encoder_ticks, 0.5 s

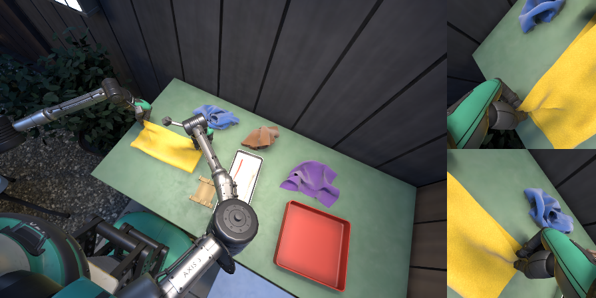R joints 72 26 -87 75 61 -64 38, 541 -78 805, -33 -9 -94, 91 24 -35, 0, tips 16 42 125, 24 51 126, 4 48 126, -12 47 122, -27 49 109. L joints 46 35 -49 84 44 -77 25, 527 183 804, -34 6 -94, -92 16 35, 0, tips 13 -44 124, 19 -51 126, 5 -49 126, -13 -47 122, -28 -49 109. Torso joints 288. Base. Camera 238 -305 1560, 41 15 -90, 45 -89 5
2867,2348,1054,2898,2745,1317,2486,0,16,42,125,24,51,126,4,48,126,-12,47,122,-27,49,109,2568,2441,1487,3001,2550,1175,2329,0,13,-44,124,19,-51,126,5,-49,126,-13,-47,122,-28,-49,109,288,0,0,2048

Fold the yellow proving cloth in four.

2860,2328,1054,2855,2757,1322,2457,0,18,65,115,20,36,120,5,41,122,-12,47,122,-27,48,109,2573,2426,1481,2969,2550,1181,2314,0,18,-65,115,19,-37,120,5,-41,123,-13,-46,122,-28,-49,109,288,0,0,2048
